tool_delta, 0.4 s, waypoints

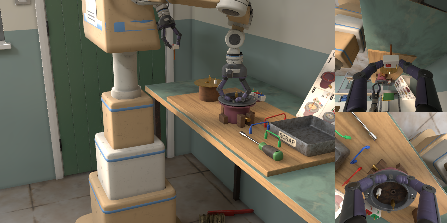R 236 478 1431, 1 100 0, -93 1 38, 18, tips 0 -18 130, 0 17 131. L 25 372 2021, 29 88 -38, 80 0 60, 31, tips 0 24 146, 0 -23 146. Base. Camera 591, 0 34 94, 100 1 0

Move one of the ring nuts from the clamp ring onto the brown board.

R500500500500500500487t500506500i500492500 L500500500500500500485t500488496i500516494 B500500500
